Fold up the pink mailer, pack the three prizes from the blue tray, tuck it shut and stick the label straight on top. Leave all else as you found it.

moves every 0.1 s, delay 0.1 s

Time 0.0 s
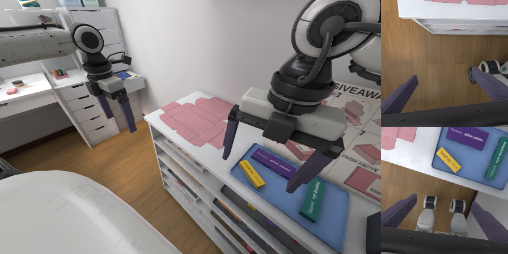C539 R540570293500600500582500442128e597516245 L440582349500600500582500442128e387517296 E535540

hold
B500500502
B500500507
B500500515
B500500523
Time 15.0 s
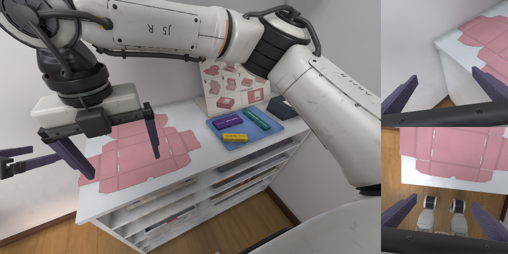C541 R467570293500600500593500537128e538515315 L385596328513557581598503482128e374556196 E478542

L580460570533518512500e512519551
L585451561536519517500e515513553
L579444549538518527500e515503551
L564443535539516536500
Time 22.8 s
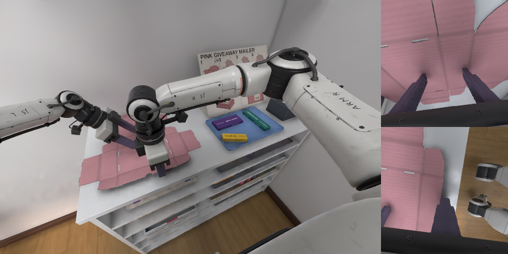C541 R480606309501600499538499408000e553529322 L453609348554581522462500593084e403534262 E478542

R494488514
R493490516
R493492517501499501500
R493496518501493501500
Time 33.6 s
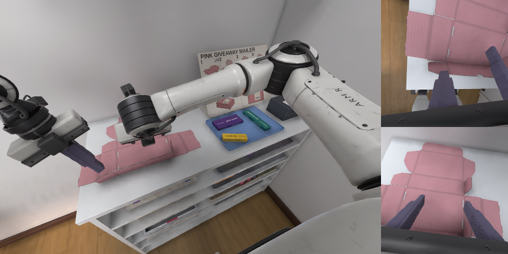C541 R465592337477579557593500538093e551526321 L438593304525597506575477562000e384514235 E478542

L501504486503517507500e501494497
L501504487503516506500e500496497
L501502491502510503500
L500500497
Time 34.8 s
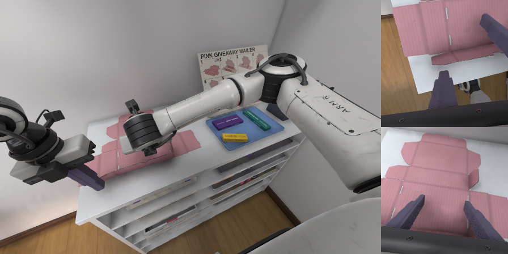C541 R465604336477579557593500538093e550533321 L439602295517598506591482537000e383515233 E478542

R500521500 L498518503500500501500
R501516499500500500500 L491512518
L483506534500500499500e507507515
L484503533501500496500e503507508
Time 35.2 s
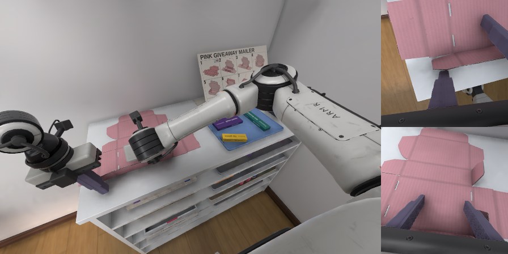C541 R464609337476577559593500538092e548537322 L436609301516599506591483537000e384520239 E478542

L489501525503499493500
L496500523504499491500
L502499525505500490500
L510499523505500489500
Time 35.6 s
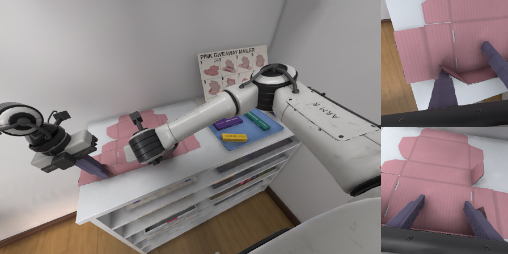C541 R464609337476577559593500538092e548537322 L432609310525596509589473537000e384523240 E478542

L514500519505500490500
L516500515504500492500
L517500510502500494500
L518501505
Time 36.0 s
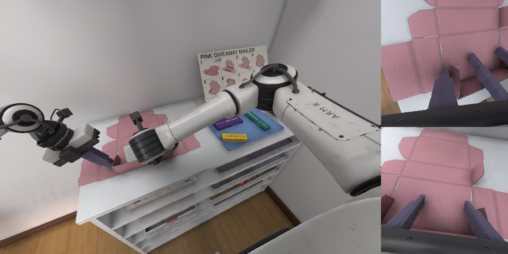C541 R464609337476577559593500538092e548537322 L438609318538591516584459534000e384529241 E478542

L518501500
L517501496
L514501493e501493500
L509501495
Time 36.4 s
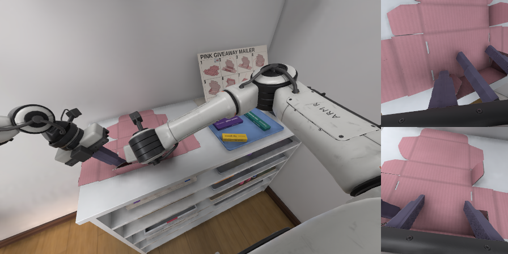C541 R464609337476577559593500538092e548537322 L446608318540590516583456534000e385529243 E478542

L501501500
L488502506499500502500
L477502510497500506500
L474503505495500510500
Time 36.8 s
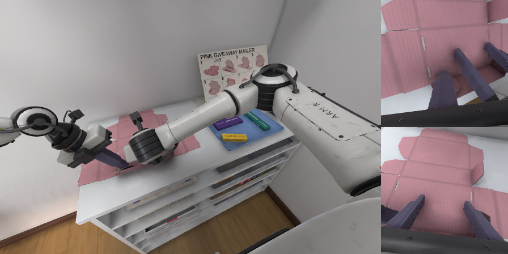C541 R464609337476577559593500538092e548537322 L446609318539591516584458534000e385528243 E478542

L476503498495500513500
L480500495496500515500
L483498497498499516500
L478498505501499516500
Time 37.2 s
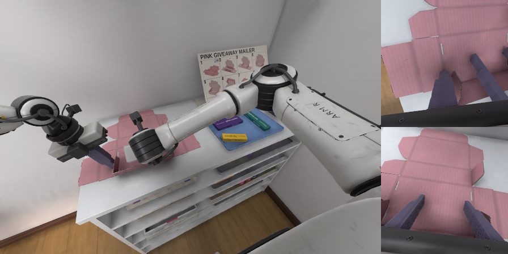C541 R464609337476577559593500538092e548537322 L436609317522597510590476536000e389523246 E478542

L470499513504499514500e508486504
L464500522506499512500
L462500529508499510500
L461501531509499510500
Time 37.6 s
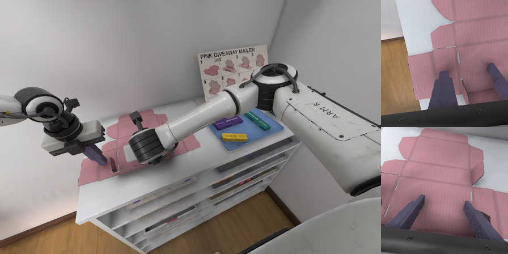C541 R464609337476577559593500538092e548536322 L424607322501599516593493537000e392517248 E478542

L463502531509499509500
L474508528
L487514524502500502500
L498512516
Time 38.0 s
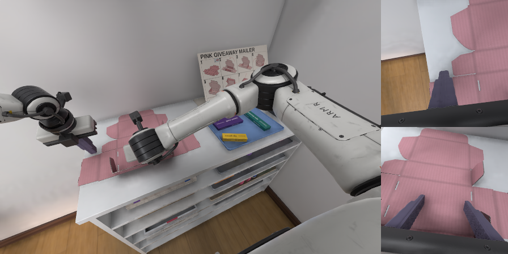C541 R464609337476577559593500538092e548536322 L410608335490596526593500538000e393519250 E478542

L504505508
L506503505
L508502505
L508502505
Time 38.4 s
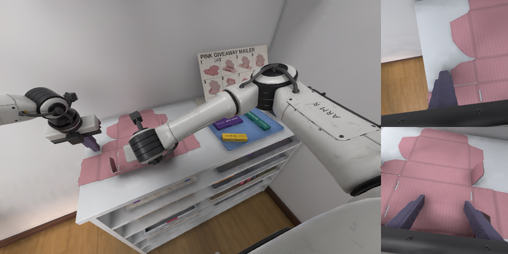C541 R464609337476577559593500538092e548537322 L410610339488596527593501538000e395522254 E478542

L506502504
hold
L505502503
hold
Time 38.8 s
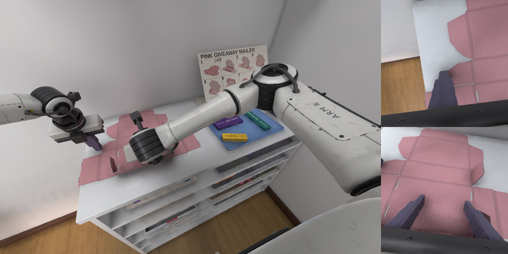C541 R465609337476577559593500538092e549537322 L411610339488596527592501538000e397521255 E478542

hold
L505498503
L505494504
L506490504e502492500
L507488505
